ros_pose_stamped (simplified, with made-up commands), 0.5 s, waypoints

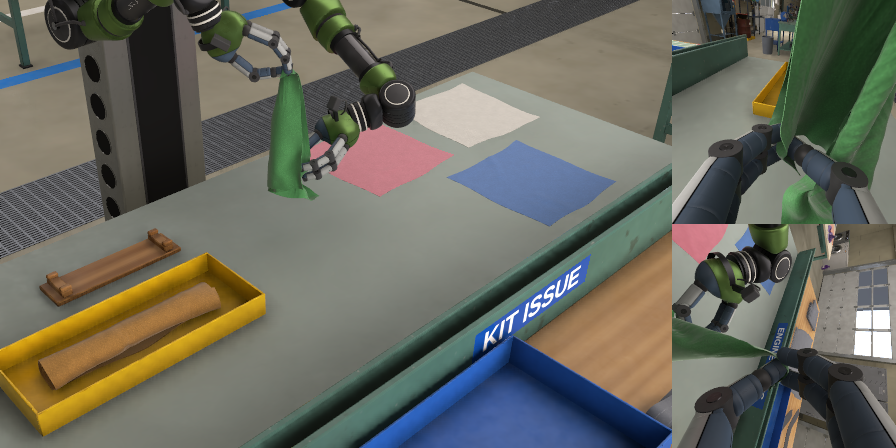R 475 -74 1165, 63 62 -47, 34 32 88, 0, tips 0 -6 145, 12 2 145, -12 2 146. L 496 -44 958, 17 -93 -34, -98 -18 0, 0, tips 0 5 146, 12 -2 147, -12 -5 148. Base. Camera 1497 -982 1724, -59 60 -54, 71 71 2
right_pose: {position: {x: 0.4745, y: -0.0744, z: 1.1650}, orientation: {x: 0.335, y: 0.789, z: 0.475, w: 0.200}}
right_gripper: {position: 0.0000}
right_thumb: {thumb_x: 0.0000, thumb_y: -0.0064, thumb_z: 0.1445}
right_index: {index_x: 0.0115, index_y: 0.0021, index_z: 0.1450}
right_middle: {middle_x: -0.0115, middle_y: 0.0019, middle_z: 0.1459}
left_pose: {position: {x: 0.4958, y: -0.0444, z: 0.9577}, orientation: {x: 0.629, y: -0.524, z: 0.440, w: 0.369}}
left_gripper: {position: 0.0000}
left_thumb: {thumb_x: 0.0000, thumb_y: 0.0047, thumb_z: 0.1457}
left_index: {index_x: 0.0115, index_y: -0.0019, index_z: 0.1466}
left_middle: {middle_x: -0.0115, middle_y: -0.0050, middle_z: 0.1480}
base: {forward: 0.0000, left: 0.0000, turn_left: 0.000}

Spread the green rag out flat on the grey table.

right_pose: {position: {x: 0.4743, y: -0.0745, z: 1.1654}, orientation: {x: 0.335, y: 0.789, z: 0.476, w: 0.199}}
right_thumb: {thumb_x: 0.0000, thumb_y: 0.0245, thumb_z: 0.1238}
right_index: {index_x: 0.0115, index_y: -0.0204, index_z: 0.1319}
right_middle: {middle_x: -0.0115, middle_y: -0.0222, middle_z: 0.1311}
left_pose: {position: {x: 0.4958, y: -0.0444, z: 0.9575}, orientation: {x: 0.629, y: -0.524, z: 0.440, w: 0.369}}
left_thumb: {thumb_x: 0.0000, thumb_y: -0.0279, thumb_z: 0.1223}
left_index: {index_x: 0.0115, index_y: 0.0241, index_z: 0.1302}
left_middle: {middle_x: -0.0115, middle_y: 0.0246, middle_z: 0.1303}
base: {forward: 0.0001, left: 0.0000, turn_left: 0.000}
